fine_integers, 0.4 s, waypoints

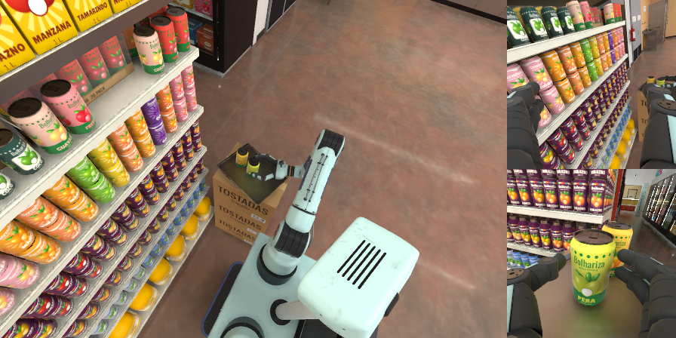R 359 -587 924, 95 26 -17, 26 -97 0, 78, tips 0 -51 177, 15 49 178, -15 49 178. L 411 325 1431, 61 -78 -14, -79 -59 -19, 152, tips 0 92 177, 15 -91 178, -15 -91 178. Camera 168 130 2042, 15 -52 -84, -89 -44 11
35948,-58723,92410,-22655,-3016,-18991,7799,0,-5113,17673,1517,4929,17806,-1517,4942,17794,41081,32461,143091,17734,-10883,16962,15230,0,9205,17655,1517,-9065,17799,-1517,-9065,17799

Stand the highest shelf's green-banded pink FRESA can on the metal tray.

34792,-58975,95919,-22671,-3068,-19050,7769,0,-5056,17670,1517,4943,17811,-1517,5066,17778,41078,32477,143098,17734,-10881,16963,15230,0,9206,17655,1517,-9065,17799,-1517,-9065,17799
